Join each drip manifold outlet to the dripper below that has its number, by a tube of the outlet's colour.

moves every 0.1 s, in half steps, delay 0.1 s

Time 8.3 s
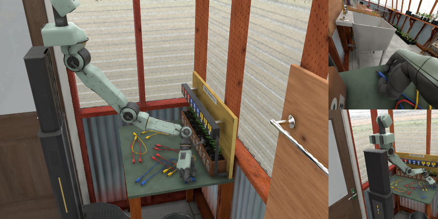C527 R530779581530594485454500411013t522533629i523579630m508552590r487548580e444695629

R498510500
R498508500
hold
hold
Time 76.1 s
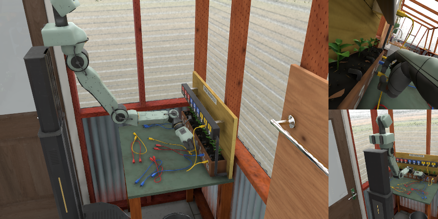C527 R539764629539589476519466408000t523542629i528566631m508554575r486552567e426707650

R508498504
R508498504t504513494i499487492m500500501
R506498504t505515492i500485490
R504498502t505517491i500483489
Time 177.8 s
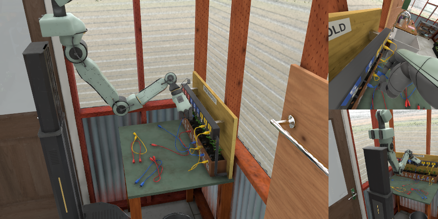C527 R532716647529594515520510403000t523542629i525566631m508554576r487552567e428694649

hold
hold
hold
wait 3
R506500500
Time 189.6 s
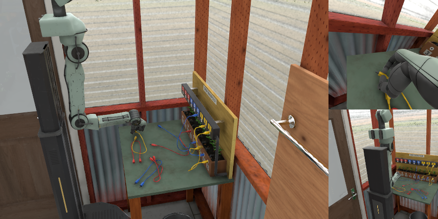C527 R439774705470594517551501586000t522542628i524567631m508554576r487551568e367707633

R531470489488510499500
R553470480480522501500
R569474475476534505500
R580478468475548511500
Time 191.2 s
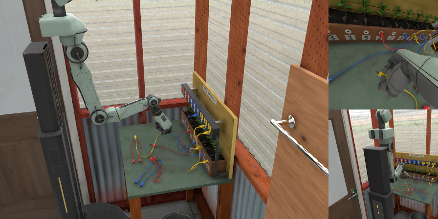C527 R489761681477592531581536453000t522542628i524567631m508554576r487551568e395706644

R570486465477560481500
R572486465475556475500
R574492465476552467500
R578500466476548459500
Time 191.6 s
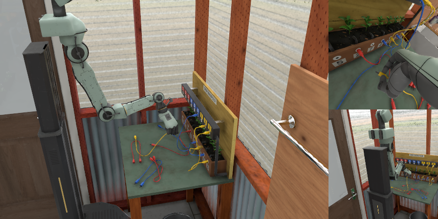C527 R508758672507598518550513414000t522542628i524567631m508554576r487551568e408703651

R573510471480540457500
R563522477486530459500
R551530482492520466500
R541528488497512478500
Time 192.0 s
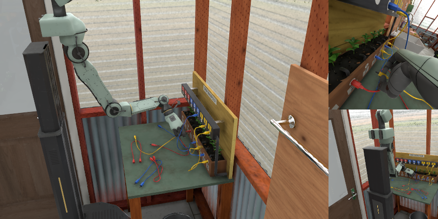C527 R524761665538592500525490404000t522542628i524567631m508554576r487551568e416699656

R528522493501506488500
R516512499500502494500
R508504500
hold
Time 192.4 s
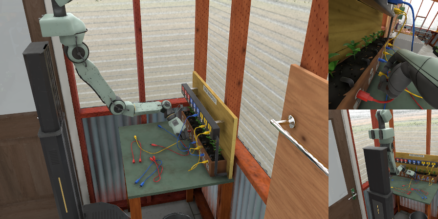C527 R531764664546589498519488403000t522542628i524567631m508554576r487551568e420697658

hold
hold
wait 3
R504500504t504522488i506477483
R506502506
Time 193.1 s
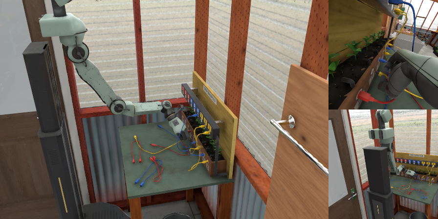C527 R531764664546589498520488403000t522542628i524567631m508554576r487551568e420697658

R510502506
R512500503
R512498503
R508500502
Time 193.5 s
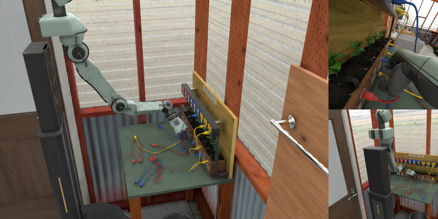C527 R533764665546589498520488403000t523542629i525566631m508554576r487551568e423695659

R506498500
R508494500
hold
R506496502
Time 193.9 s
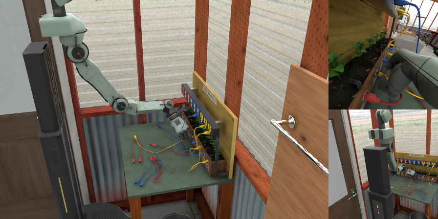C527 R534764665546589498520488403000t522542629i525566631m508554576r487551568e424695659

hold
hold
R506492500
R506488500t503519490i504481486m500500499
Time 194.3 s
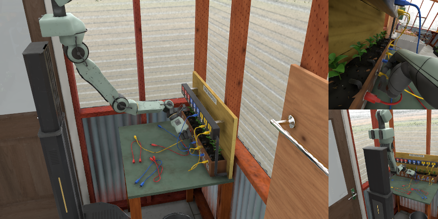C527 R534764665546589498520488403000t522542629i525566631m508554576r487551568e424694660

R508488502t503515493i504484489r500501499
R510488502t503512494i503486490
Rt503510495i503488491
Rt503509496i503489493
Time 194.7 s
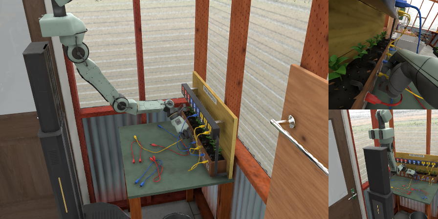C527 R535763665545589498520488403000t521541629i525567632m508554575r487552567e424694660

Ri501489493
Rt503508496
R504496504500500498500t504510495i500488492m500500501r500499501
Rt504518491i503482488m500500502r500499502
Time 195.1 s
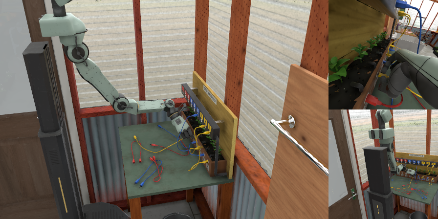C527 R535763665546589498519488403001t522541630i526567631m508554575r487552567e425694660

Rt504524486i504478484
R504498502r499500500
R508498504t504526485i505477484m500500499r500500499
R514498505
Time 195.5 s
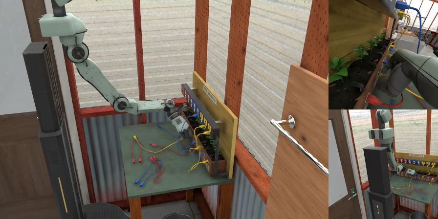C527 R535763665546589498519488403001t522540630i525566631m508554577r486551569e425694660

R520498507
R524496509
R524496509
R522496509
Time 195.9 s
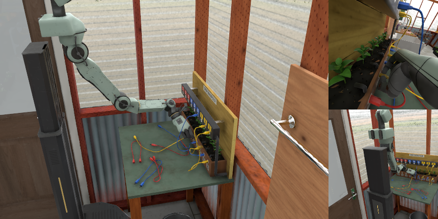C527 R537762666546589498519487403000t521541630i525567631m508554576r487551568e427692661

R522494509
hold
hold
hold
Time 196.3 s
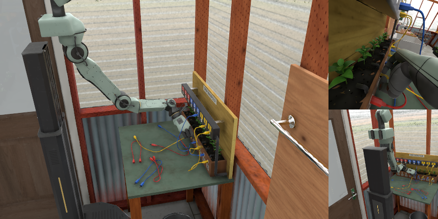C527 R538762666546589497519487403000t519541630i525567632m508554576r487551568e428692661

hold
R512496507t505520489i504481488
R506498504t501507497i501493497
R502500502t500499500i500501500
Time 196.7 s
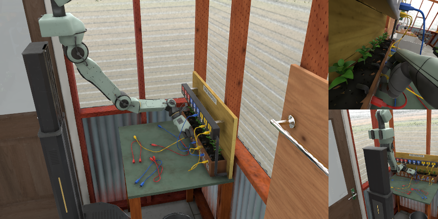C527 R538762666546589498519488403000t519541630i524567632m508554576r487551568e428692661

R498500500
R492502498t500498500i500501500
R486504495i500501500
R476504495t500496500i500503500
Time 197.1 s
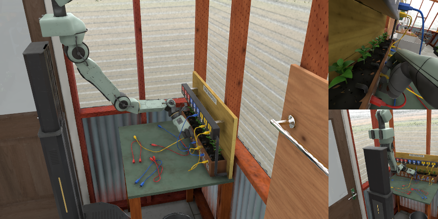C527 R537762666546589498519488403003t519540630i524568632m508554576r487551568e426693661

R472502493t500495500i499505500
R480502495t500497500i499503500
Rt502501499i500502499m500499505r500498504
Rt502504499m500500507r500497507
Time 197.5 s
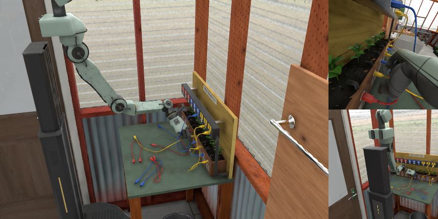C527 R532763665546589498519488403008t519536630i524573631m508553577r487551569e421696658

Rt502504499m500500507r500497508
Rt502502500i500498500m499499509r500499508
R498498500t501504500i500495500
R496500498t501504500i500495500
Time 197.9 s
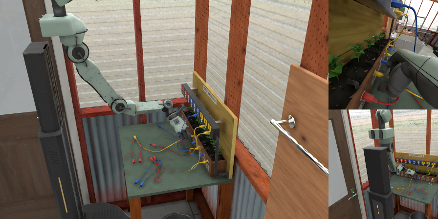C527 R533763665546589498519488403004t522539629i524572631m508552587r487548578e421696659

Rt501504500i501495500
R500500500t500499500i501495500
R504498500i501495499
R508498502t501506496i501495496m500500499r500500499
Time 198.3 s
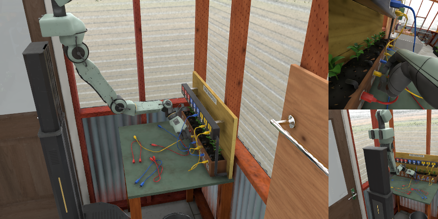C527 R532763664546589498519488403000t522541629i525566632m508552589r487548580e421696658

R514498505t502516491i502488491m500500497r500500497
R518498507t504524486i504481486m501500496r500500496
R524496509t505524487i505479486m500500496r500500496
R528494509m500500496r500500497
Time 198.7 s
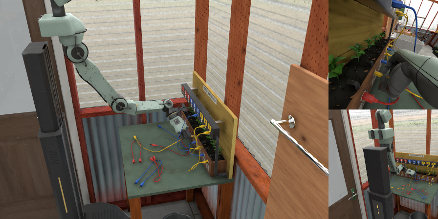C527 R533763665546589497519487403000t521542628i525567631m508552586r487548576e423695659

R529494511t505524486m500500496r500500497
R532496509i505479485m500500496r500501497
Rm500500496r500501497
Rm500500496r500501497
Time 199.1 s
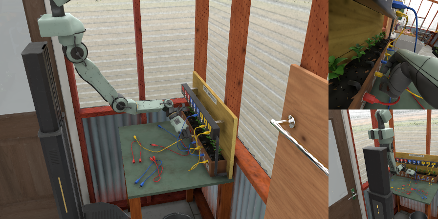C527 R533762665546589497519487403000t518542629i524567631m508552580r487549571e424694660

R528498509
Rm500501498r500501498
R524498509
R514500505m500501499r500501498
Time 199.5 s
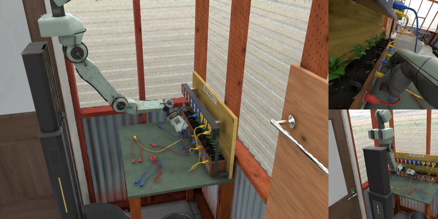C527 R534762665546589498519487403000t517542628i524568631m508553577r487550569e424694660

R500504500
R494506496
R492506496
R492504496
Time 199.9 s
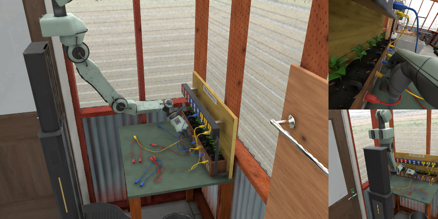C527 R534762665547588498520488403000t519542629i524568631m508554576r487551567e422695659

hold
hold
R496504498t504518490i504483489r500501500
R498504498t501507497i501494497
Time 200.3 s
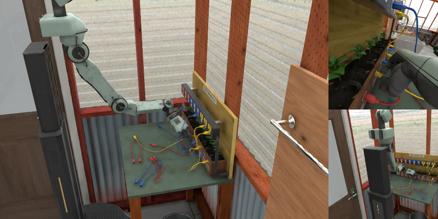C527 R534762665546589498520488403000t520542629i524567631m508554576r487551567e422696659

Rt500499500i500501500r500499500
Rr500499500
Rt500499500
Rt500498500i500502500
